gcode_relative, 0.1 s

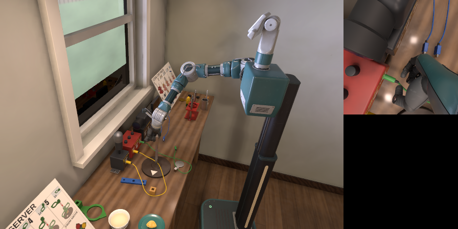R 615 -48 56, 43 47 -77, -17 -80 -58, 10, tips 17 29 106, 18 64 108, 6 43 74, -10 40 66, -21 39 59. Base. Camera 409 1136 1006, 4 -85 -52, -99 -8 6

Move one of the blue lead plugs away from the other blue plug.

G91 G1 X-4.9 Y-4.2 Z13.3 A-0.1 B0.3 C-1.6 S12.0
